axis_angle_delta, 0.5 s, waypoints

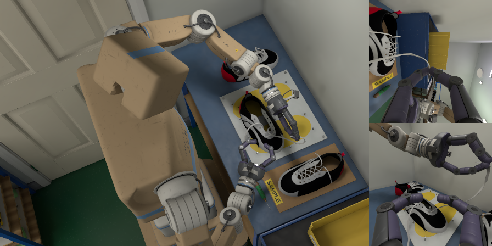R 351 -60 174, 68 73 0, 73 -68 -2, 25, tips 0 -22 130, 0 19 130. L 450 -113 241, 10 -97 -23, 8 -23 97, 0, tips 0 4 146, 0 -7 147. Base. Camera 51 -580 1660, 5 43 -90, 92 -37 -12

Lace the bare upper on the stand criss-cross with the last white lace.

right position: 2.9 -5.4 2.7; rotation: -0.59 -0.74 -0.33 48.1; gripper: 2.4; thumb: 0.0 0.1 0.0; index: 0.0 0.1 0.0
left position: -0.6 -1.7 1.9; rotation: -0.07 0.97 0.25 40.8; thumb: 0.0 -1.8 -1.0; index: 0.0 2.8 -1.6
base: 0.0 0.0 0.0
